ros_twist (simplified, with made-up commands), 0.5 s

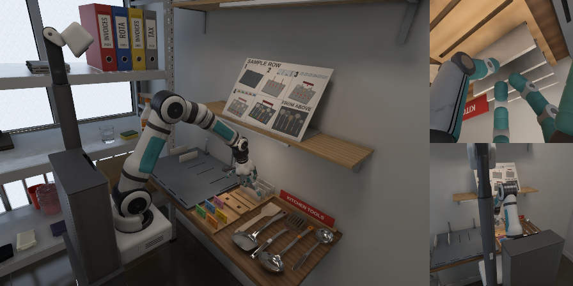R 639 -72 72, 32 -9 -94, 95 0 32, 19, tips 0 -18 146, 113 -36 129, 10 14 147, -10 14 147, -108 -35 133. Base. Camera -200 -707 748, 62 67 -41, 75 -66 6

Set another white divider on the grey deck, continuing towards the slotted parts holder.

twist: {linear: {x: 0.002, y: 0.002, z: -0.026}, angular: {x: 0.00, y: 0.00, z: 0.00}}
gripper: {position: 0.019}
thumb: {thumb_x: 0.000, thumb_y: 0.000, thumb_z: 0.000}
index: {index_x: 0.000, index_y: 0.000, index_z: 0.000}
middle: {middle_x: 0.000, middle_y: 0.000, middle_z: 0.000}
ring: {ring_x: 0.000, ring_y: 0.000, ring_z: 0.000}
little: {little_x: 0.000, little_y: 0.000, little_z: 0.000}
cmd_vel: {linear: {x: 0.000, y: 0.000}, angular: {z: 0.000}}
